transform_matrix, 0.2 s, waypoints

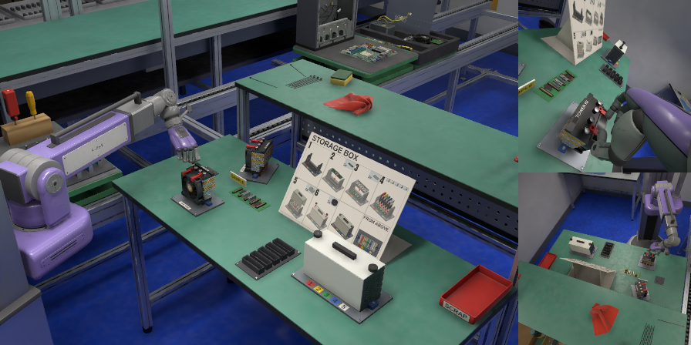R 603 -87 153, 1 2 -100, -32 -95 -2, 8, tips 17 29 104, 18 67 105, 7 36 86, -9 32 79, -18 32 70. Base. Camera -744 -1216 1165, 73 45 -52, 53 -85 0
matrix: 0.949 -0.316 0.008 0.603 -0.316 -0.949 0.020 -0.087 0.001 -0.022 -1.000 0.153; gripper: 0.008; thumb: 0.017 0.029 0.104; index: 0.018 0.067 0.105; middle: 0.007 0.036 0.086; ring: -0.009 0.032 0.079; little: -0.018 0.032 0.070
base: 0.000 0.000 0.000

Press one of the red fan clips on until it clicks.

matrix: 0.949 -0.316 0.008 0.602 -0.316 -0.949 0.020 -0.087 0.001 -0.022 -1.000 0.155; thumb: 0.017 0.028 0.104; index: 0.017 0.067 0.106; ring: -0.009 0.031 0.078; little: -0.018 0.033 0.070
